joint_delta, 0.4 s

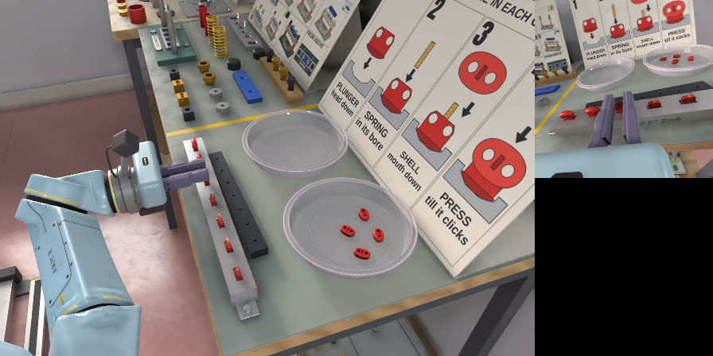R joints 38 106 67 136 19 -128 139, 543 116 48, 100 1 0, 1 -100 0, 13. Torso joints 496. Base. Camera 499 -358 445, 22 72 -66, 95 -31 -2

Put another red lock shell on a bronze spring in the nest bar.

R501498502501502501499500 B500500500
